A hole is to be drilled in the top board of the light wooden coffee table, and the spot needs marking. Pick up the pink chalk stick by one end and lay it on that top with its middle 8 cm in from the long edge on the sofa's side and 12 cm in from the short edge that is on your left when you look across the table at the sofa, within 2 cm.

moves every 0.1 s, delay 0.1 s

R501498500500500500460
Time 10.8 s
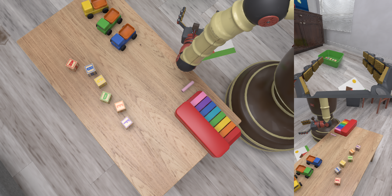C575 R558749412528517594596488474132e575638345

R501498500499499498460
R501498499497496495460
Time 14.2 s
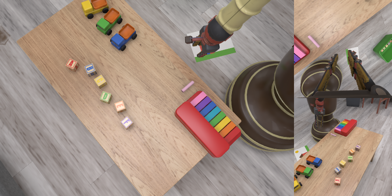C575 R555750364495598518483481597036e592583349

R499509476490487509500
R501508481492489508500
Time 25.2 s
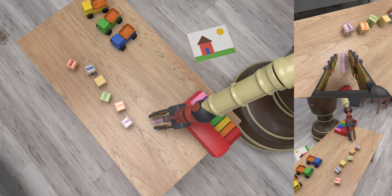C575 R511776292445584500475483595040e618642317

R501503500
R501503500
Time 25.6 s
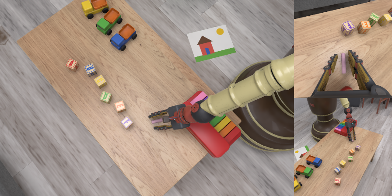C575 R511778292445584500475483595040e618644317

R501498500
hold
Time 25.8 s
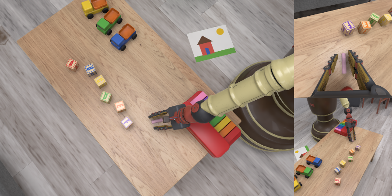C575 R511778292445583500475483595039e618645317

hold
hold
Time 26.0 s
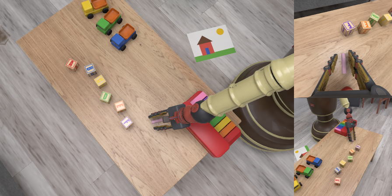C575 R511778292445583500475483595040e618644317

hold
hold
R502498500500500500482
R502497500500500500468
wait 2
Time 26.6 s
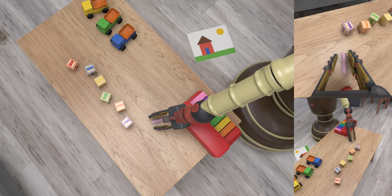C575 R511778292445584500475483595040e618644317

hold
hold
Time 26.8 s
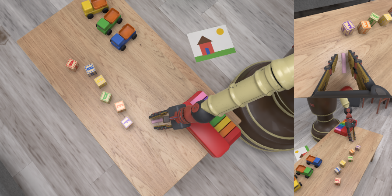C575 R511778292445584500475483595033e618644317

hold
hold
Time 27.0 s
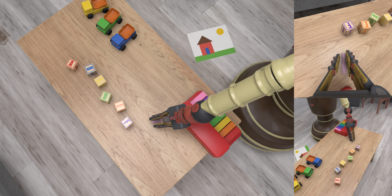C575 R511778292445584500475483595017e618644317

hold
R501497500
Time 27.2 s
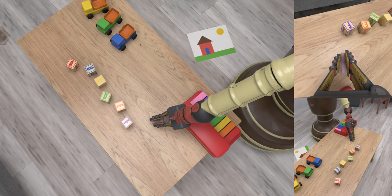C575 R511778292445584500475483595015e618644317

R501493501
R501488500
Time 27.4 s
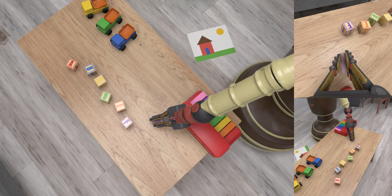C575 R511778292445584500475483595014e618644317

R500481499
R500477498
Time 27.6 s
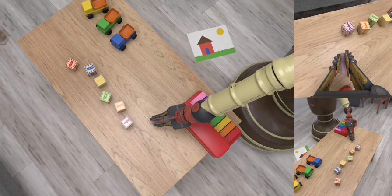C575 R511776292445583500475483595014e618642317

R500476497
R500479495
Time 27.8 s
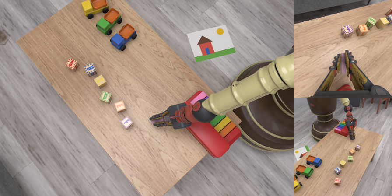C575 R511772292445583500475483595014e618639317

R500487496
hold
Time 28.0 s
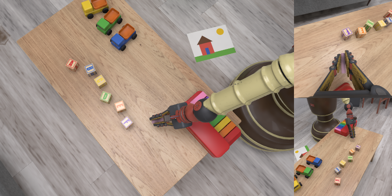C575 R511768291445583500475483595014e618635316

R501498500
hold
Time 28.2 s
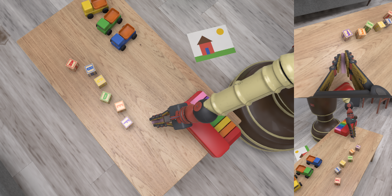C575 R511767291445584500475483595014e618634316

hold
hold
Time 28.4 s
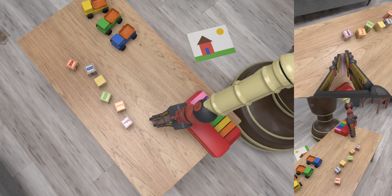C575 R511767291445584500475483595014e618634316

R499498492500498500500
R496499482500497500500e488500489
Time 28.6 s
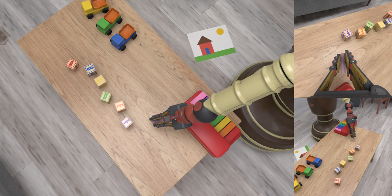C575 R511767291445584500475483595014e618634316

R493499467501494500500
R491498455501492500500
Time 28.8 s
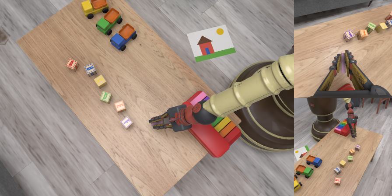C575 R510767287445584499473483595014e616633314

R489497446500490500500
R488497444499489500500
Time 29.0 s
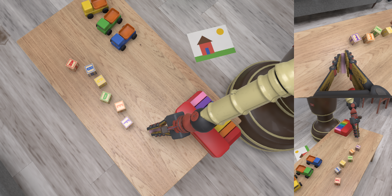C575 R508767278445584497468482593014e613634310

R487498443499489501500
R488500443499489501500
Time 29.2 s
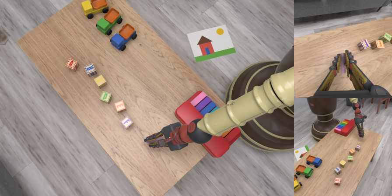C575 R505767267446584493461482590014e609634304

R488504444499489500500
R489508448500490500500
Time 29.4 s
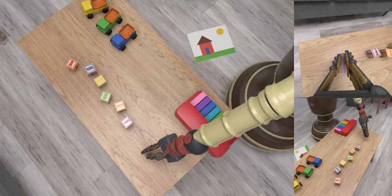C575 R502767255446584489454482587014e605635298

R492513460500492500500
R496516475499495501500
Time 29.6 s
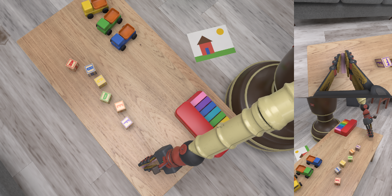C575 R499769244448584485448482584014e600636292

R499514489499497501500
R500511497
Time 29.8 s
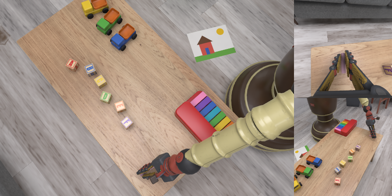C575 R498773237448584483445482582014e598640288

R500506500
R501503500499500500525
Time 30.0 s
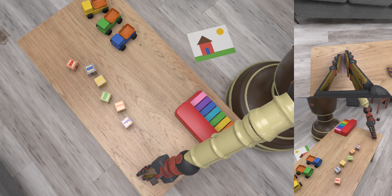C575 R498776236448584482444482581014e598643288

R502501500
R502500501
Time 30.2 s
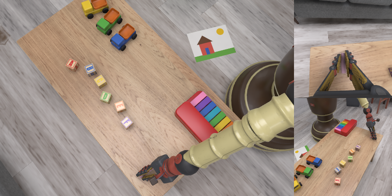C575 R498777236448584482444483581014e598644288

hold
hold
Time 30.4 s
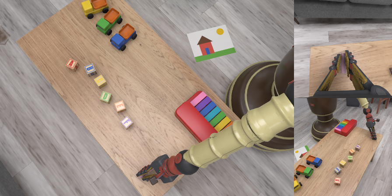C575 R498778236448584482444483581017e597645288

hold
hold
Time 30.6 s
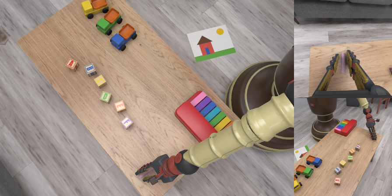C575 R498778236448584482444483581032e598645288

hold
hold
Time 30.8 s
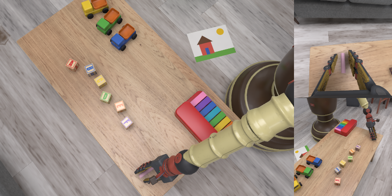C575 R498778236448584482444483581040e597645288

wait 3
R502497501
hold
hold
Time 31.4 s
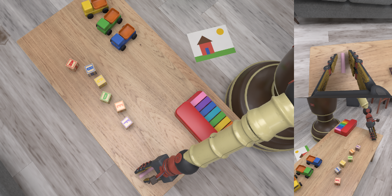C575 R498778237448584482444483581040e598645288

R502498500
R502497500
R502492500
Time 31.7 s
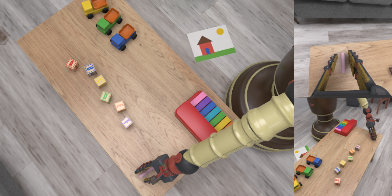C575 R498778237448584482444483581040e598645288

R502483500500500501540
R504471501500500500540
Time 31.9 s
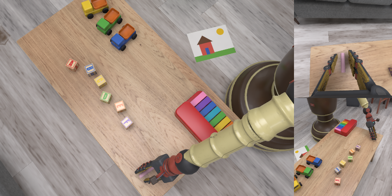C575 R498776237448584482444483581040e598644288

R506461502500500500540
R508451503500500500540
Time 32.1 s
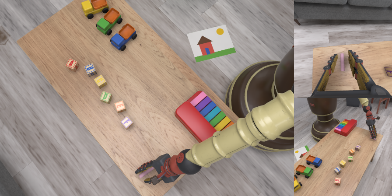C575 R499770237448583481444483581042e599639288

R512448504501500500540
R513448504501500500540
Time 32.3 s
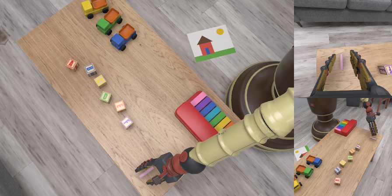C575 R500760237448583481444483581056e600630289

R513455504500500499540e509464503
R510467503500500499540
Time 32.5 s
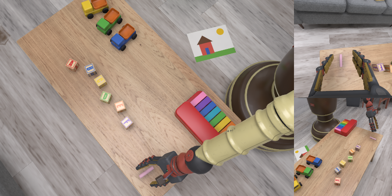C575 R503750238447583482444482581074e603620290

R507478502500500499540
R504489501501500500540
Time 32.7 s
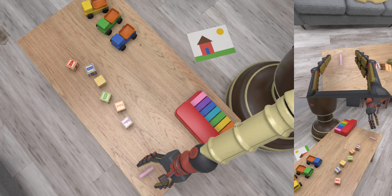C575 R504744239448583481444483581092e605614292

R503496501501500500536
R502498500
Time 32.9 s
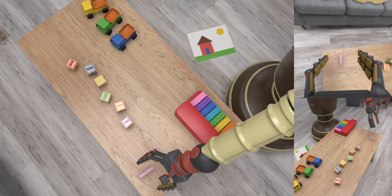C575 R505742239448583482444482581109e606612292

hold
hold
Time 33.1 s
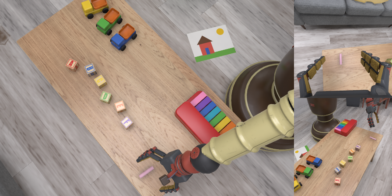C575 R505742239448583482444482581126e606612292

hold
hold
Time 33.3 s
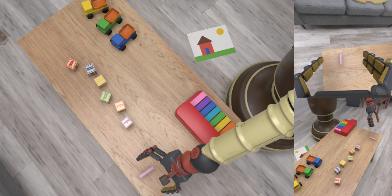C575 R505742239448583482444482581132e606611292

hold
hold
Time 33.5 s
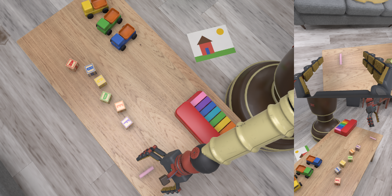C575 R505742239448583482444482581132e606611292

hold
hold
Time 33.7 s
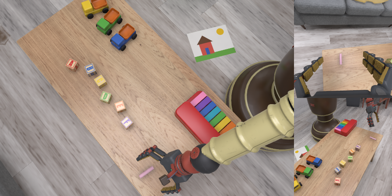C575 R505742239448583482444482581132e606611292

hold
hold
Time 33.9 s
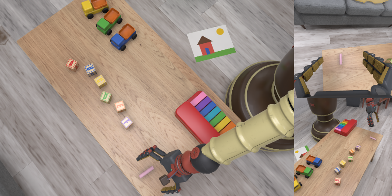C575 R505742239448583482444482581132e606611292

done
